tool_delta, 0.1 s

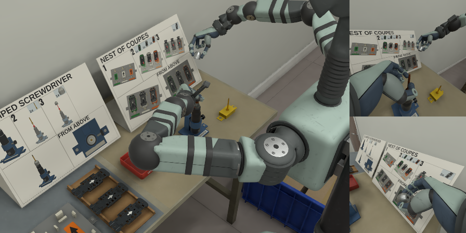R 93 920 1333, -25 77 -59, -93 -1 38, 21, tips 12 22 104, 20 55 105, 5 55 105, -8 37 47. L 87 930 1107, 63 62 47, 61 -1 -80, 7, tips 14 -25 91, 15 -54 92, 5 -36 62, -8 -34 56. Base. Camera 1114, 0 68 73, 100 -1 0

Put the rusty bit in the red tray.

R500500500500500500485t501512497i499494498m500494498r500500500 L500500500500500500497t500497500i500503500m500500500r500500500 B500500500
